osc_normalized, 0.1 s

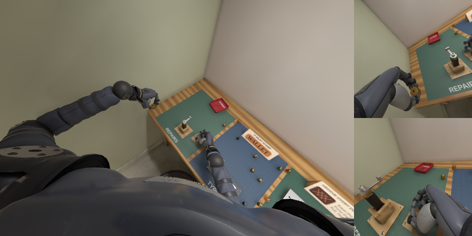R 424 -56 30, 36 67 -64, 88 -47 0, 0, tips 18 37 106, 20 51 108, 6 44 66, -10 40 58, -21 40 53. L 477 226 194, 0 0 -100, -88 47 0, 16, tips 15 -29 124, 24 -59 125, 6 -61 126, -10 -43 56, -22 -41 51. Base. Head 12 60. Camera 116 14 733, 49 10 -86, 21 -98 0

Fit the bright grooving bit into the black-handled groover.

[0.001, 0.000, 0.009, 0.000, 0.000, 0.000, 1.00, 0.000, 0.000, 0.000, 0.000, 0.000, 0.000, 0.000, 0.007, -0.003, 0.000, 0.000, 0.000, 0.000, 0.000, 0.000, 0.000, 0.000, 0.000, 0.000, 0.000, 0.000, 0.97, 0.000, 0.000, 0.000, 0.000, 0.000, 0.000, 0.000, 0.000, 0.000, 0.000, 0.000, 0.000, 0.000, 0.000, 0.000, 0.000, 0.000, 0.000, 0.000, 0.000]
